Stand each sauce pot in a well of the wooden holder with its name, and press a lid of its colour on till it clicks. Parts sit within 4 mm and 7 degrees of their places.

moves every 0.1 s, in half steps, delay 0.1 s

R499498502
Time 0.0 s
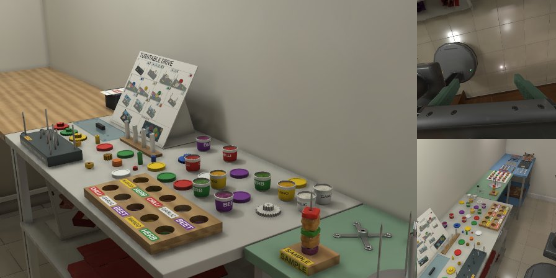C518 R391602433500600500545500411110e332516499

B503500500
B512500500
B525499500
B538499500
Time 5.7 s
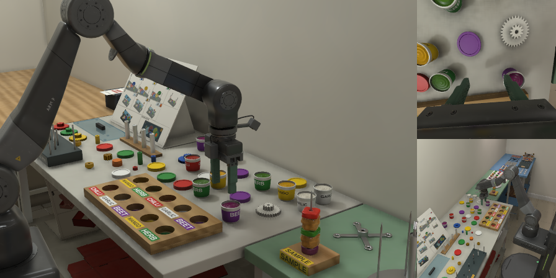C518 R507645585500600500549500413068e432533569

hold
R499486489500510500500
R504476477500520500500
R507478464500528500500
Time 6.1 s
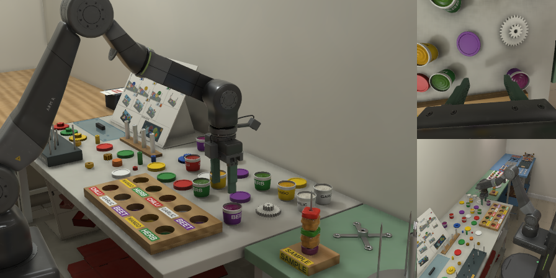C518 R507644584500600500547500412068e432533569

R509490458500532500500
R509496455500534500500
R509502455500534500500
R506510458500534500500
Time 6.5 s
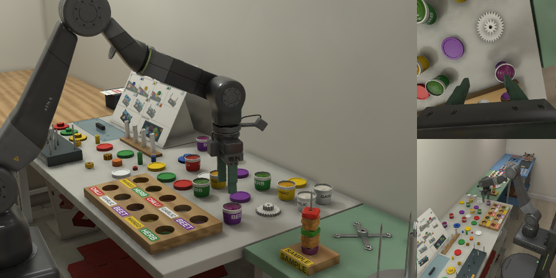C518 R509641576500600500526500403068e432532565

R508520462500534500500
R505534473500530500500
R501546483500522500500
R499544494500512500500
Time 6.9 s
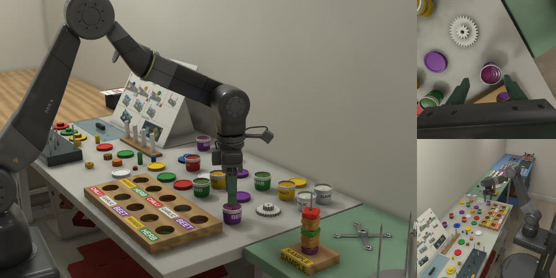C518 R511646568499600500502500400068e436533562

R498536499
R497520500
hold
hold
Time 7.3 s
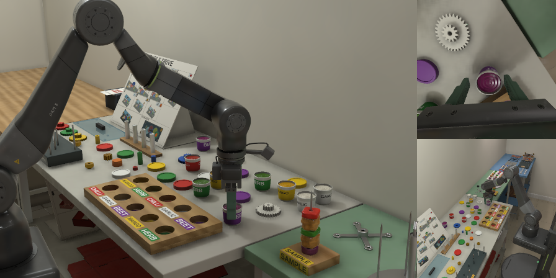C518 R511654567499600500496500400068e440536563

hold
hold
hold
R497498500
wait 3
R497498500500500497476
hold
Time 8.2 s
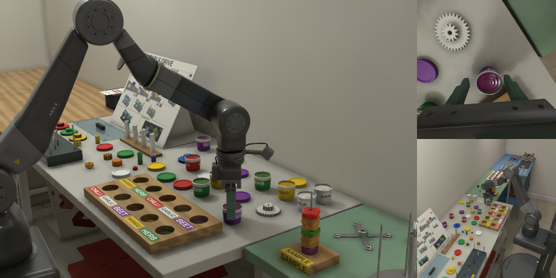C518 R511654567500600500496500400068e439536563

R497498500500500500500
R498498499
hold
hold
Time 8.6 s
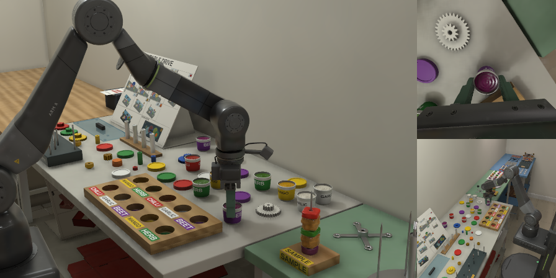C518 R511654567500600500496500400047e439536563

R497488500
R497468500
R494444498500498500500
R487424494500496500500
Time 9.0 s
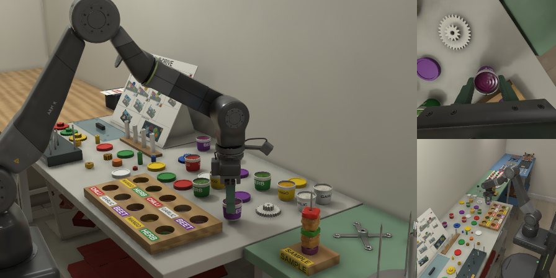C518 R510649567500600500496500400047e438535562

R469424484500492500500
R443440471500488500500
R427470463500486500500
R421498460500486500500
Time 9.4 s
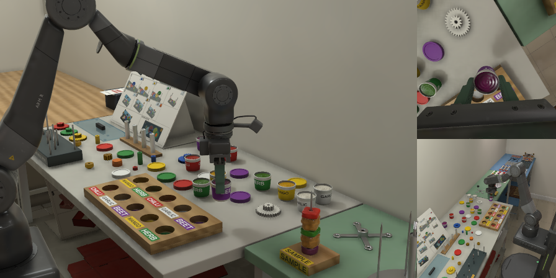C518 R502636563500600500503500400047e426527558

R436522468500488500500
R460536480499492502500
R481532492499496502500
hold
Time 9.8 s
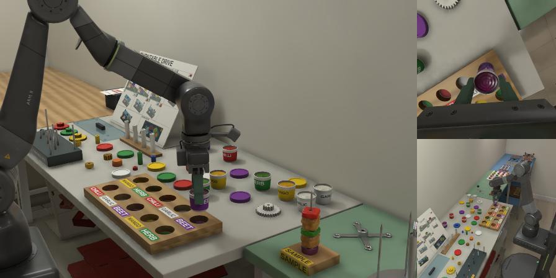C518 R491641557500600500511500401047e419523555

hold
R498498499
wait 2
R497516500
R496532502
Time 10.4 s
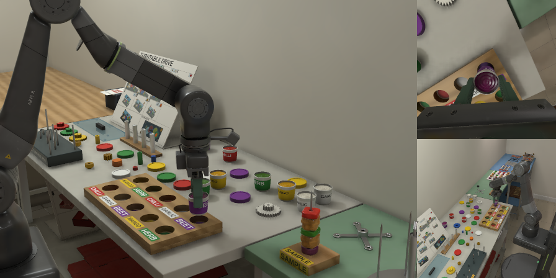C518 R491642557500600500511500401047e420524555

R497536503
R499528502
R498518499
R498510499
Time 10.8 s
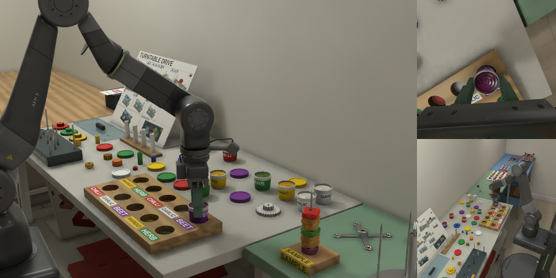C518 R490649557499600500511500401047e424526556

R497504500
hold
hold
hold
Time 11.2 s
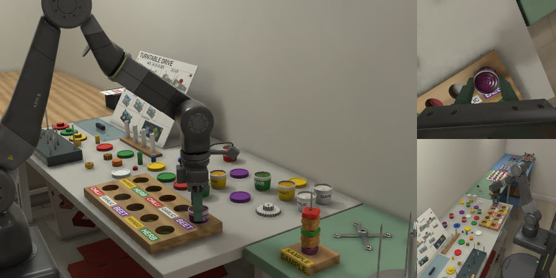C518 R490650557500600500511500401047e425526557

R498498499500500500521
hold
hold
hold
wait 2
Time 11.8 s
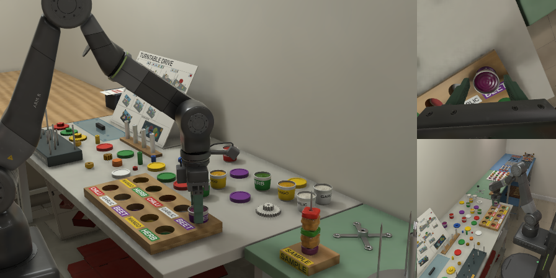C518 R490650557499600500511500401068e425526557

R499488502
R499466502
R519454508500502497500
R553458518501504498500
R581474528500508500500
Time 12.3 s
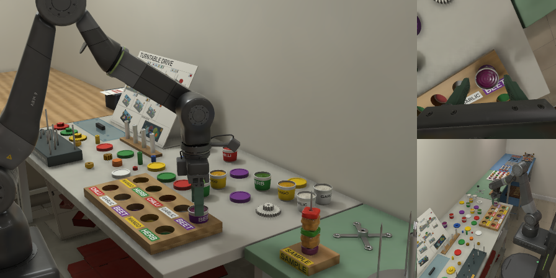C518 R492645558500600500511500401068e422525556

R596488535500510500500
R599496538500510500500
R597498536500508500500
R598498535500508500500
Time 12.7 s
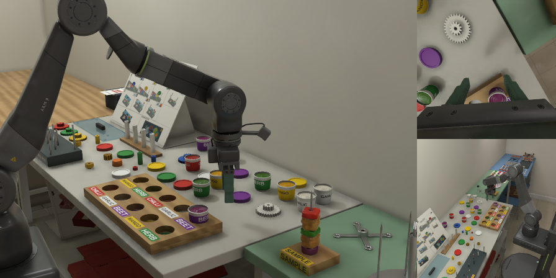C518 R511641565500600500504500400068e434532560

R598498535501510498500
R597498536500510497500
R597498536500510497500
R597500536501510498500
